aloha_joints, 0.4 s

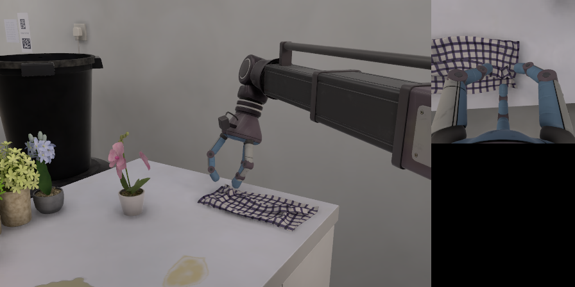R joints -6 182 182 20 -100 -7, 796 167 1023, -21 31 -93, 95 28 -13, 44, tips 0 -30 147, 26 15 147, -26 15 146. Torso joints 772. Camera -77 369 1367, 94 -18 -28, -19 -98 0
[-0.113, 0.182, 0.182, 0.344, -1.749, -0.120, 0.31, 0.000, -0.030, 0.147, 0.026, 0.015, 0.147, -0.026, 0.015, 0.146, 0.772]

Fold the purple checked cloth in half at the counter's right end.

[-0.109, 0.182, 0.182, 0.358, -1.756, -0.121, 0.31, 0.000, -0.030, 0.147, 0.026, 0.015, 0.146, -0.025, 0.015, 0.146, 0.820]
